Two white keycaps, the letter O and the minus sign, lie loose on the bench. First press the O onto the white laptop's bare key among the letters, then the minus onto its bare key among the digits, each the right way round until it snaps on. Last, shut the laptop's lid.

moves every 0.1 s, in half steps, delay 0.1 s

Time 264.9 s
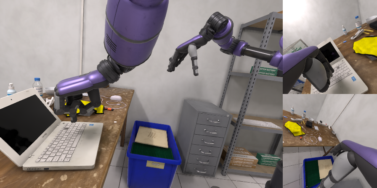C513 R571503494500600500430500572168t526482716i537682718m507683719r478684713l451681680e683440553 L439563389488599508598510517000t537423640i531418717m510424630r483430616l461432604e518446280

L518454485505500474500
L518460487503500476500
L516468488503500480500
L510476490500498486500
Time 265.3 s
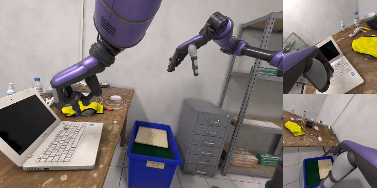C513 R571502494500600500430500572168t526482716i537682718m507683719r478684713l451681680e683440553 L444554387507599511598492517000t537423640i531418717m510424630r483430616l461432604e522446272

L506484490500498492500
L504490494500500496500
hold
L502498496
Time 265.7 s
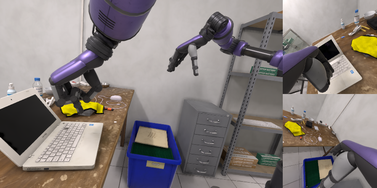C513 R571502494500600500430500572168t526482716i537682718m507683719r478684713l451681680e683440553 L445552386512598513597486517000t537423640i531418717m510423630r483430616l461432604e522447271

hold
hold
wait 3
L502498494
hold
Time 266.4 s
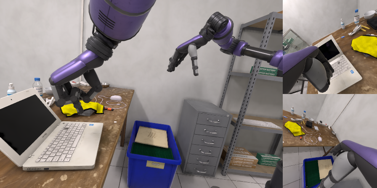C513 R571503494500600500430500572168t526482716i537682718m507683719r478684713l451681680e683440553 L445552386512599512598486517000t537423640i531418717m510423630r483430616l461432604e522446271

hold
hold
L498504498498500504500
L494512500498500510500
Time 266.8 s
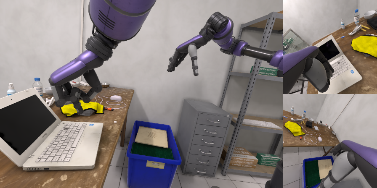C513 R571502494500600500430500572168t526482716i537682718m507683719r478684713l451681680e683440553 L445552386512599512598486517000t537423640i531418717m510424630r483430616l461432604e522447271

L490522502498500516500
L488528502497500520500
L484536504495500524500
L480540505495500526500
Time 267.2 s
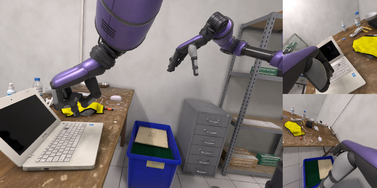C513 R571502494500600500430500572168t526482716i537682718m507683719r478684713l451681680e683440553 L441558387499600509598499517000t537423640i531418717m510423630r483430616l461432604e521446274

L484540508497500526500
L486536506499500524500
L490538502499500518500
L494540500500500512500
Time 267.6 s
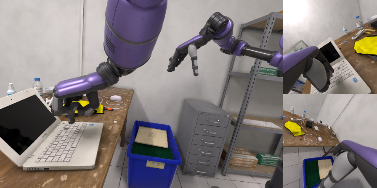C513 R571503494500600500430500572168t526482716i537682718m507683719r478684713l451681680e683440553 L436566389482598506597517517000t537423640i531418717m510423630r483430616l461432604e517445282

L498534498500500506500
L500524496
L502510496
hold
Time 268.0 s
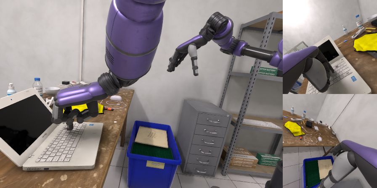C513 R571503494500600500430500572168t526482716i537682718m507683719r478684713l451681680e683440553 L435573389478597505596521517000t537423640i531418717m510423630r483430616l461432604e515446287

hold
hold
L498502498
L494506500
L496508500
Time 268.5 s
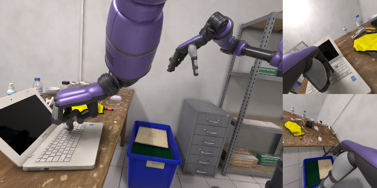C513 R571502494500600500430500572168t526482716i537682718m507683719r478684713l451681680e683440553 L434574389478597506596521517000t537423640i531418717m510423630r483430616l461432604e514446287

L498506498
L500506496
L502508496i499497501
L502514496
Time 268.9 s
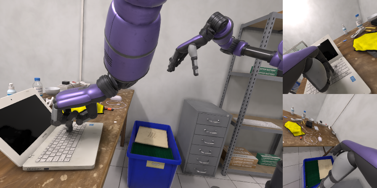C513 R572502494500600500430500572168t526482716i537682718m507683719r478684713l451681680e683440553 L433575390478597506596521517000t537423640i531419717m510423630r483430616l461432604e514447289

L502518494i499496501
L502522494
L502524494
L502524494i499494502
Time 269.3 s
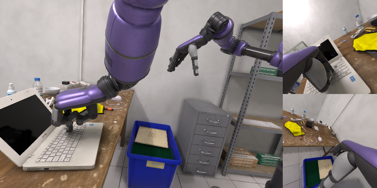C513 R572502494500600500430500572168t526482716i537682718m507683719r478684713l451681680e683440553 L433576390477597506596522517000t537423641i531419717m510423630r483430616l461432604e514447289

hold
Li499493502
hold
L500520494i499493502
L500506494i498492503
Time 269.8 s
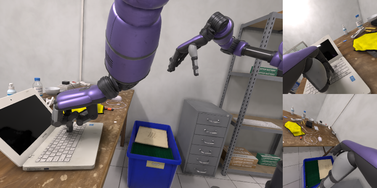C513 R572502494500600500430500572168t526482716i537682718m507683719r478684713l451681680e683440553 L434576390477597506596522517000t537423641i531419717m510423630r483430616l461432604e513447289

L502488494
L502462492500500496500i499492502
L506436492502500494500
L514434492502500486500i501506498
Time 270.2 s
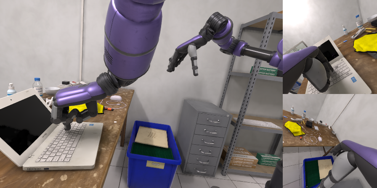C513 R571503494500600500430500572168t526482716i537682718m507683719r478684713l451681680e683440553 L434571389479598506597520517000t537423640i529411719m510423630r483430616l461432604e515446286

L520446489503500480500i501508498
L522452487503500474500i501508498
L526450485503500470500i500501500
L528450487503500472500
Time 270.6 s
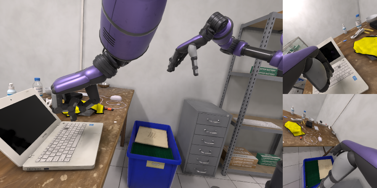C513 R571503494500600500430500572168t526481716i537682718m507683719r478684713l451681680e683440553 L439560388495599509598504517000t537423640i530418717m510424630r483430616l461432604e519445277

L524458487503500476500
L516472490503500482500
L510480492500500488500
hold
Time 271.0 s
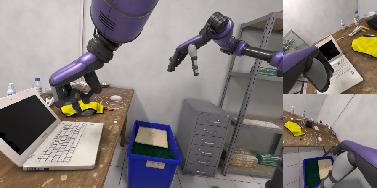C513 R571502494500600500430500572168t526481716i537682718m507683719r478684713l451681680e683440553 L445553386510599512598488517000t537423640i530417718m510423630r483430616l461432604e522446271

hold
L502496496
hold
hold
hold
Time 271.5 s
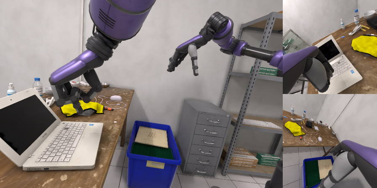C513 R571502494500600500430500572168t526481716i537682718m507683719r478684713l451681680e683440553 L445552386512599512598486517000t537423640i530417718m510423630r483430616l461432604e522445271

Lt500499504i499494502
L502498496t499501527i497470507
Lt495529564i494436506
Lt491577570i495420499l501500500
Lt492586542i499444495l502500500
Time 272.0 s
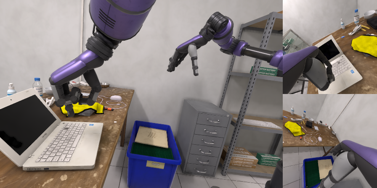C513 R571502494500600500430500572168t526481716i537682718m507683719r478684713l451681680e683440553 L445552386512599511598486517016t533438693i525367725m511423630r483430616l461432604e522445271

Li502475496
Lt499525496i502486496
Lt499510498
hold
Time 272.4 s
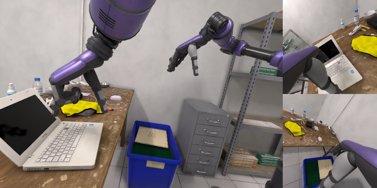C513 R571502494500600500430500572168t526481716i537682718m507683719r478684713l451681680e683440553 L445552386512599512598486517116t527515717i526322719m511423630r483430616l463432604e522445271

hold
L506498502500504500500t500485502i500515502
L508498508502512500500t500483501i500519502
L512496514502518502500t500486500i500516501e489496522
